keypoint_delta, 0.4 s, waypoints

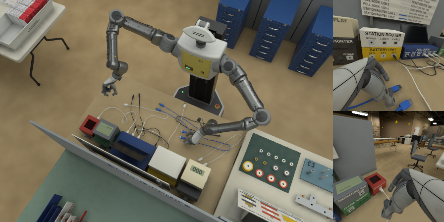R -483 1616 895, 3 85 -53, -100 0 -5, 13, tips 16 30 122, 18 72 123, 7 47 80, -11 43 71. L 47 1803 632, -57 77 29, 45 0 89, 11, tips 16 -31 122, 18 -70 123, 7 -47 81, -11 -43 72. Base. Camera 1838, -5 90 43, 100 5 0

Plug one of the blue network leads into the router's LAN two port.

R501500500504500499495500499t500500500i500500500m500500500r500500500 L482532511497500495502500503t500500500i500500500m500500500r500500500 B500500500
